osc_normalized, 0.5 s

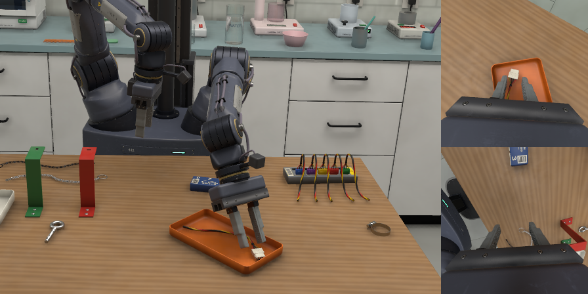R 462 -4 135, -1 -9 -100, 99 -12 0, 62. L 792 257 31, 47 32 -82, 56 -83 0, 31. Camera 1960 191 714, -92 -1 -38, -2 100 4

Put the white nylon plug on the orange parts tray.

[0.000, 0.000, 0.000, 0.000, 0.000, 0.000, -0.13, -0.299, -0.140, 0.450, -0.001, -0.005, -0.004, 0.09]
